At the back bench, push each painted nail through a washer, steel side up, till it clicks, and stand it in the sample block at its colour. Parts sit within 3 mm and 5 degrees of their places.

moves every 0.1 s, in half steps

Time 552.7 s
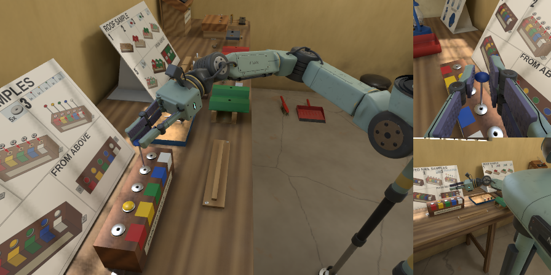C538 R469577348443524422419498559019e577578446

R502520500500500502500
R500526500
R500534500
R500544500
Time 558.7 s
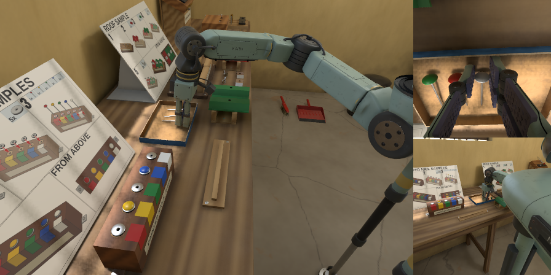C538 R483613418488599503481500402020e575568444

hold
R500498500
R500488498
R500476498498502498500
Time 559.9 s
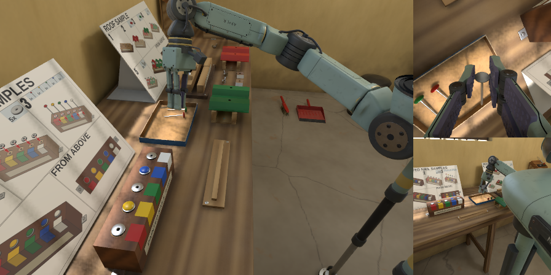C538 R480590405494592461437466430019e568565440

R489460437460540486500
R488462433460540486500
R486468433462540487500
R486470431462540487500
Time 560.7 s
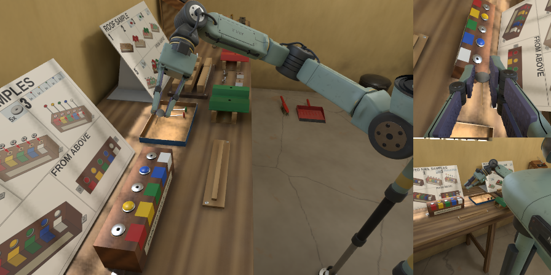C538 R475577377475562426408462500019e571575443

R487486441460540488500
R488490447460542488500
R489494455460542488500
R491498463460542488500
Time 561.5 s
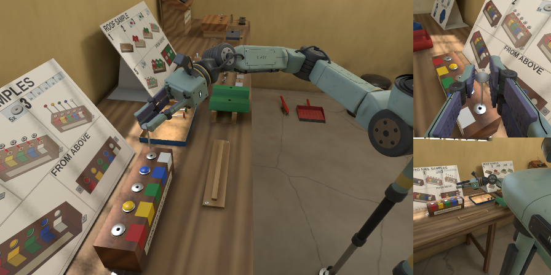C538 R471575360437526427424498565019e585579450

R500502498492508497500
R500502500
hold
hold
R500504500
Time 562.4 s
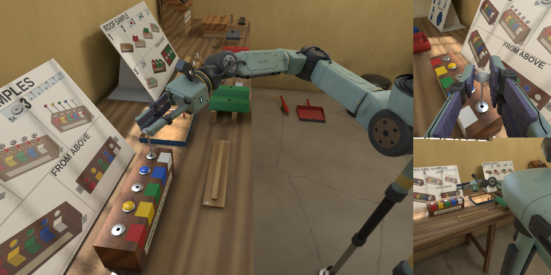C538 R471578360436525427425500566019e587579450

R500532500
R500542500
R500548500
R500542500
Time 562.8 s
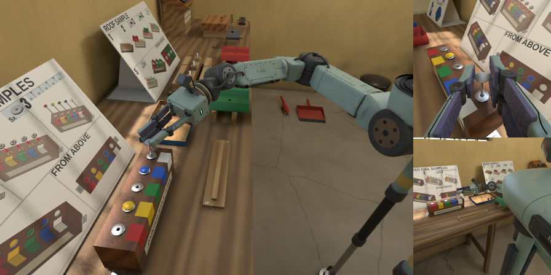C538 R471586360436524427425500566019e587585450

R500528500
R500516500502500500500
hold
hold
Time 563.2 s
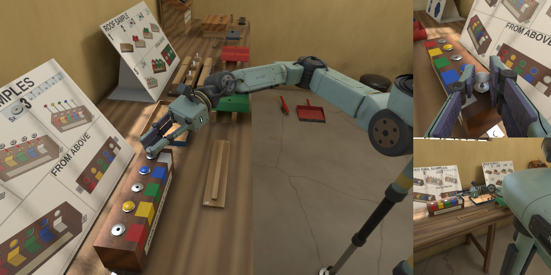C538 R471592360436525428425499566019e587587450

hold
R500500500500502500510
R500500500500502500505
R500500500500500500500
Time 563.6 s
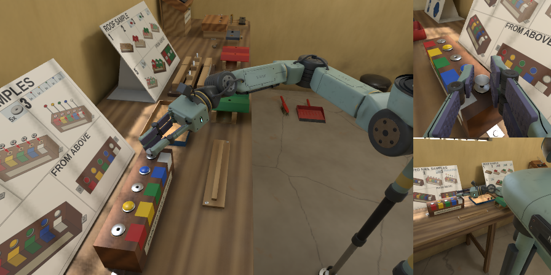C538 R470592360435525428426499567024e588586450

hold
R500494500
R500484500502498502500
R500478502507492503500
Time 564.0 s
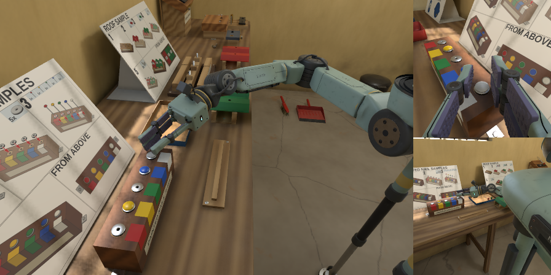C538 R471591360436525428425499566024e587586450

R501474506515482506500
R504478514526472510500
R507488523533462516500
R509496531535458517500
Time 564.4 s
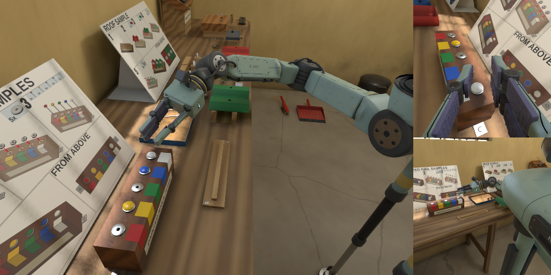C538 R471586363449534421414482548024e582589448

R510500541537458517500
R512502553539456517500
R513504561539456517500
R514508569539456517500
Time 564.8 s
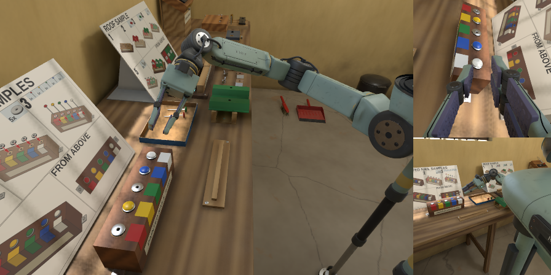C538 R474586374469552420408462511024e575586445

R515510575541458516500
R515514579541458516500
R515516579539458517500
R514518581539458517500
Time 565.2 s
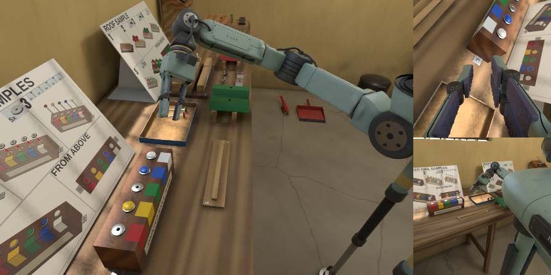C538 R478589391486571431417453469024e570579443

R514520581541458516500
R514522583543456516500e495458491
R514526581541456516500e503462495
R513528577541458516500e506474499
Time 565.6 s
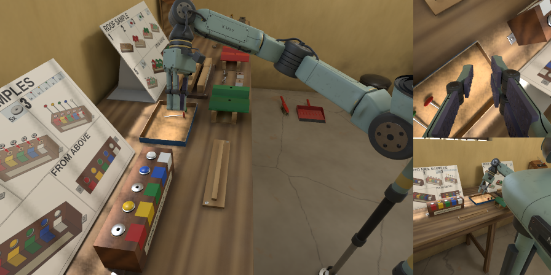C538 R481593409496587451440459432024e568571441

R512528571541458516500
R509530561541458516500
R507532551539458517500
R506534542539458517500
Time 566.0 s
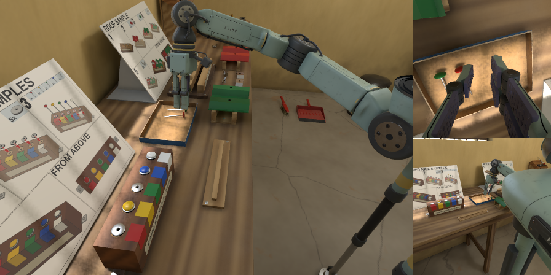C538 R483600422496597478471477407024e572569442

R505532532537460517500
R503526520530466514500
R502520512522476509500
R501512506513488504500
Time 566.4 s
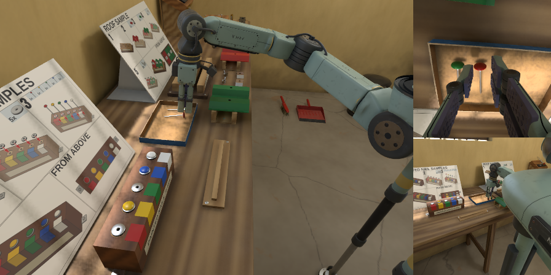C538 R484606427489599499497498400024e577569445

R500504502504496501500
hold
hold
hold
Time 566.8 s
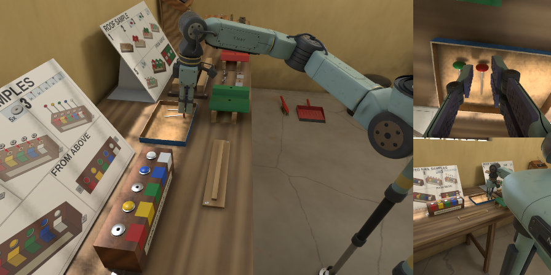C538 R484606428488599500499500400024e577568445

R498508498500502500500
R498516498
R500524498500502500500
R500526500
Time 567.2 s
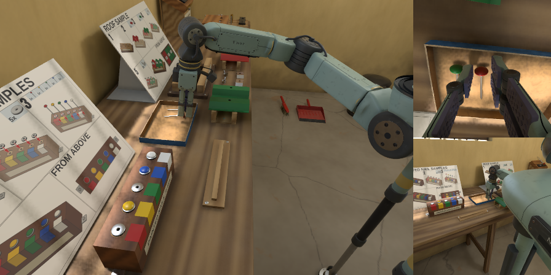C538 R484610427488599501497500400024e577570445

R500522500
R500516500
hold
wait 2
R500500500500502500476
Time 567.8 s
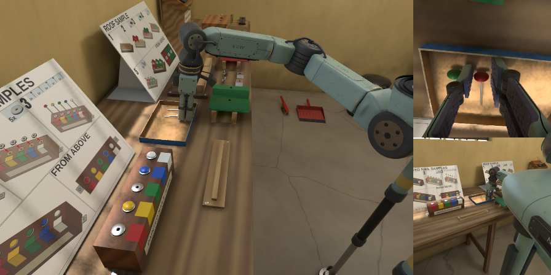C538 R484613427488599501497500400024e577572446

hold
hold
hold
hold
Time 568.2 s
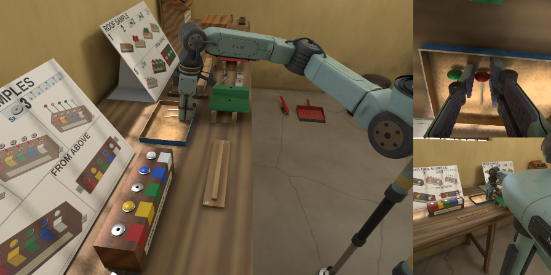C538 R484613427488599501496500400020e577572446

hold
hold
hold
R500494500
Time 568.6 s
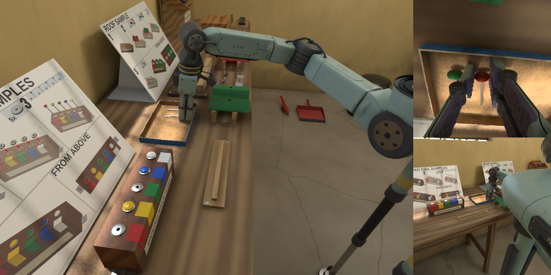C538 R484613427488599501496500400019e577572446

R500482500498500500500
R499462496493506497500
R498442488487516494500
R498432474476526489500
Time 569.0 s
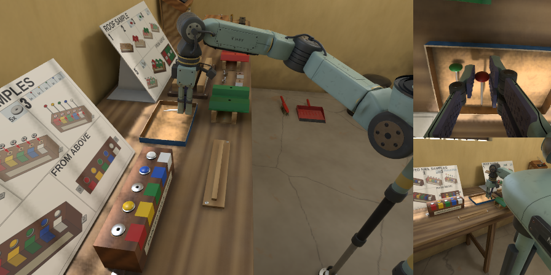C538 R483605426490599496490495401019e575568444

R496428458467536484500
R491428437463542481500e461466471
R488434417461542479500e465464471
R484442401461542481500e468478474
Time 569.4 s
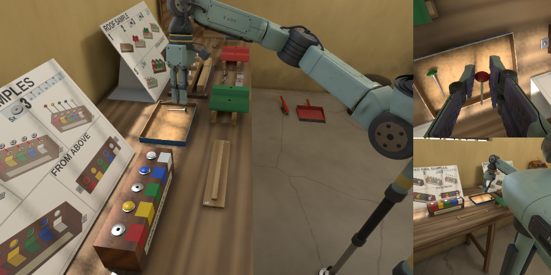C538 R482590413498596471461473412019e568561439

R482450387461542481500e469492478
R481460382463540481500
R480462374463540483500
R480470376465538485500
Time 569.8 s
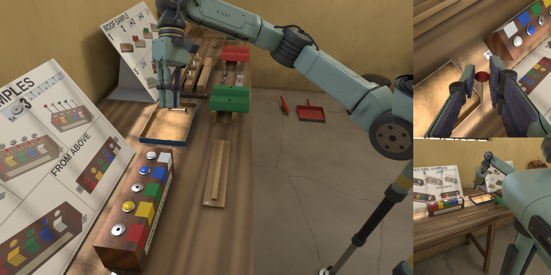C538 R477580387498585447432460438019e562561434

R479474372463538483500
R477478370463538483500
R477482370465540485500
R478488372463540485500
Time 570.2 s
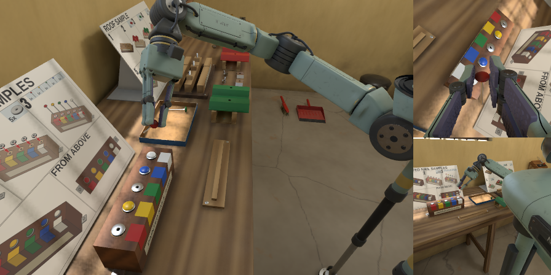C538 R473575359489569428414458472019e558565433

R478490374463540483500
R478494376461542483500
R479498380461544483500
R481502394459544484500
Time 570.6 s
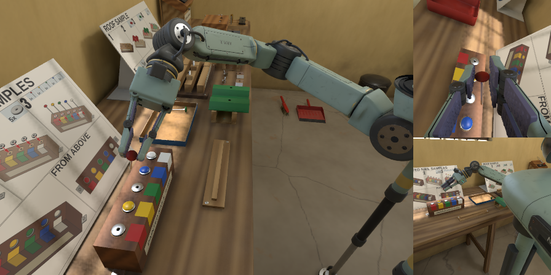C538 R468573332473550417406468511019e556569432

R483506408461546483500
R485508427461544483500
R491510449463540485500
R493512469470534486500
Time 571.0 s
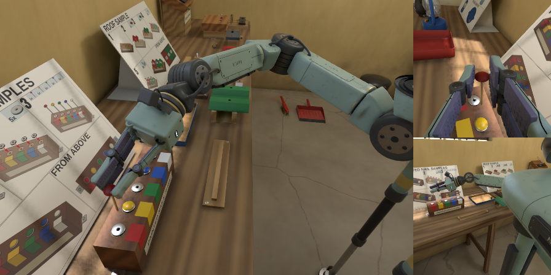C538 R464575315452531418413490547019e557562431

R498508484478524491500
R499504494487514496500
R500504498
R500502500
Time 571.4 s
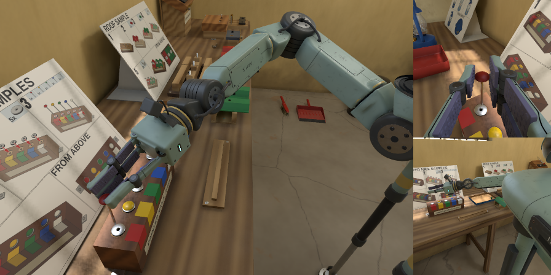C538 R464576313443524421419499558019e559550428

hold
hold
R502504500
R502510500
R502516500
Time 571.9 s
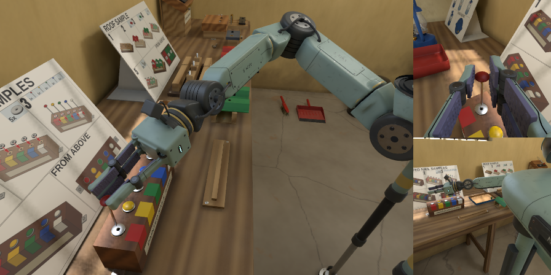C538 R464576313444524421419499558019e559550428

R502520500
R500524500
R500532500
R500542500
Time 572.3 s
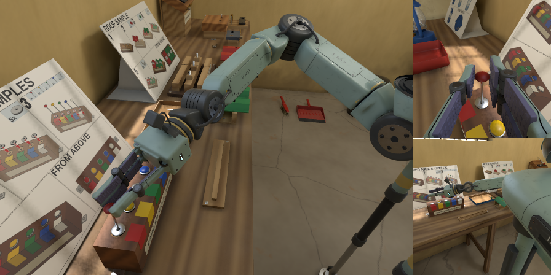C538 R464582313444524421419499558019e558552428

R500548500
R500542500
R500528500
R500516500
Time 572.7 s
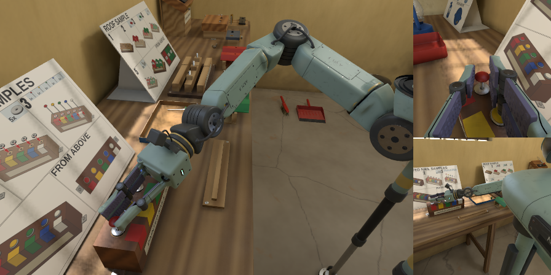C538 R464590313444524421419499558019e557556428

hold
R500500500
hold
R500500500500502500510
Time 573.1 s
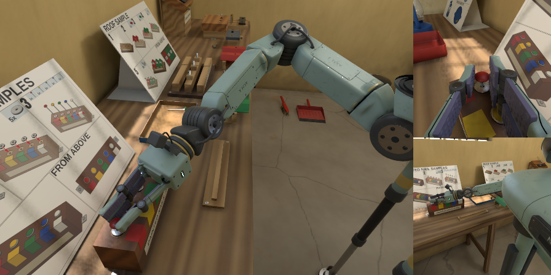C538 R464592313444524421419499558019e556555428

R500500500500502500505
hold
hold
R500498500500498500500
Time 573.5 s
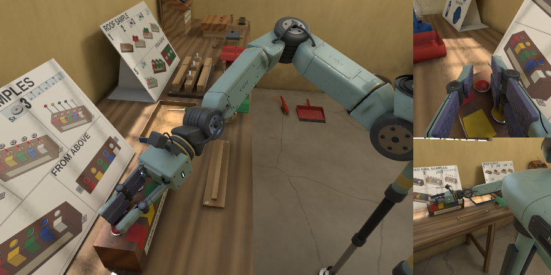C538 R464592313443524422419499559024e557553427

R500490500
R501482504504496501500
R503474510513486504500
R503474520522476509500
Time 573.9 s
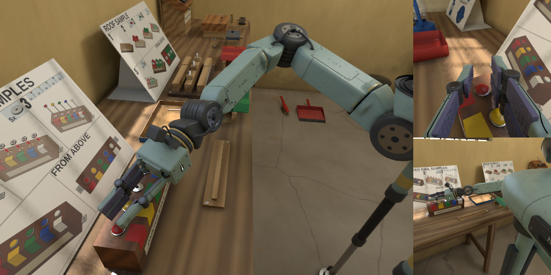C538 R465588313447527420416495554024e557561430

R504484544530468514500
R511492563539462517500e500572512
R518500584539458517500e505538509
R520502600539456517500
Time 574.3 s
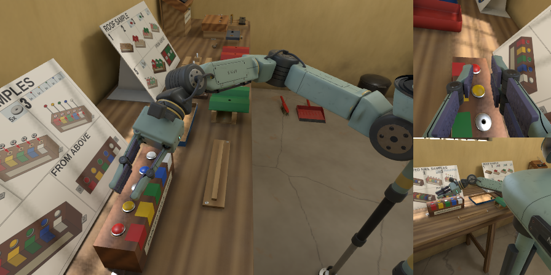C538 R467586327465544417407474525024e557577434

R520506614538458515500
R522508622538460515500
R523510630537462515500
R522512626534464513500
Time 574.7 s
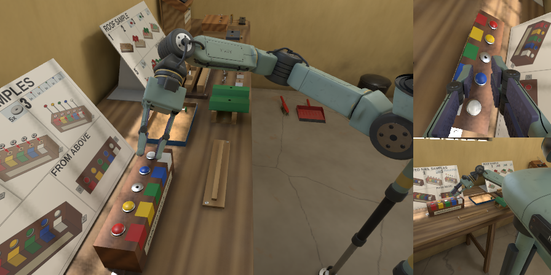C538 R472587354483563424409461488024e561576437

R520514626534466513500
R521514630534466513500
R521514628534466513500e517466506
R520518626534466513500
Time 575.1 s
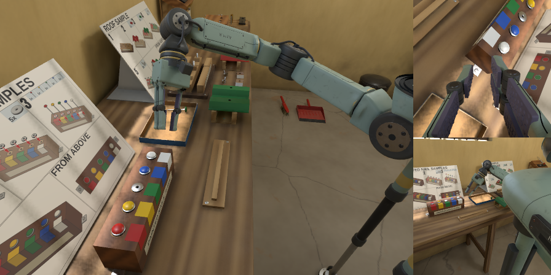C538 R476590378492577436419458460024e564572439

R521520630534466513500
R519522629536466513500
R518526625538464515500
R517528621541460516500
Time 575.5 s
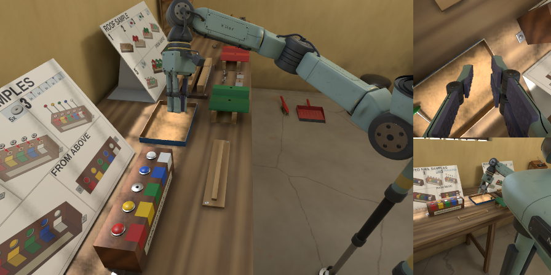C538 R481595410497591459440466427024e569568441

R516532613543458516500
R515534601543458516500
R509536577541460518500
R506534558539462517500
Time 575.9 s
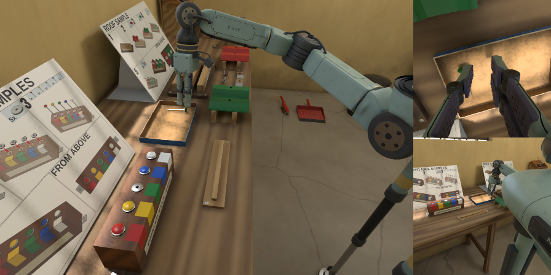C538 R485602431493599487470486406024e575567444

R503526534530472512500
R501518518519482507500
R501508506511490505500
hold
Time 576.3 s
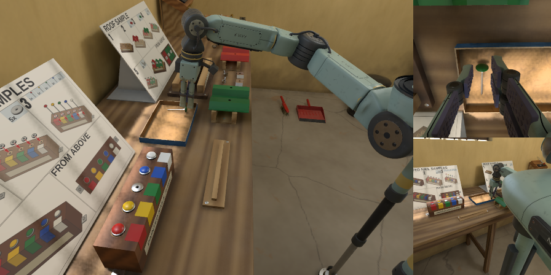C538 R485606436488599501485499401024e580567446

hold
R498500500
R498502500
R498508500500502500500
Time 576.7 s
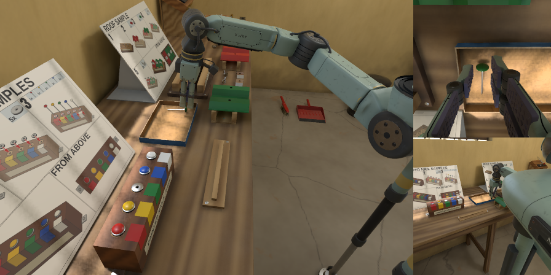C538 R485606436488599502486500401024e580567446

R498516500
R500522498500502500500
R500526498
R500524500
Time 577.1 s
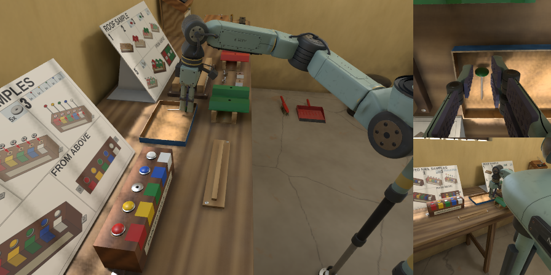C538 R485611436488599502485500401024e580569446

R500516500
R500506500
R500502500
hold
hold
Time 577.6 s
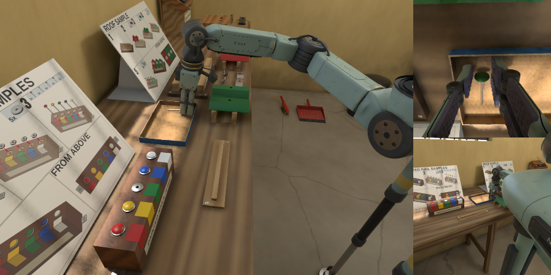C538 R485613436488599502485500401024e580570447

R500500500500500500476
hold
hold
hold
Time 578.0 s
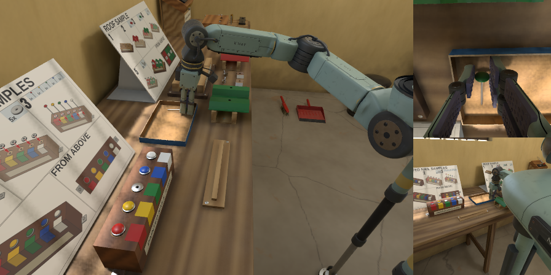C538 R485613436488599502485500401020e580570447

hold
hold
R500498500
R500488500498500500500
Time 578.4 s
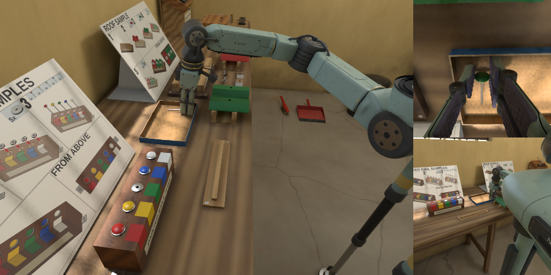C538 R485613436488599502485500401019e580570447

R500474498496502499500
R499456494491510495500
R498438486485518492500
R496428472474528490500
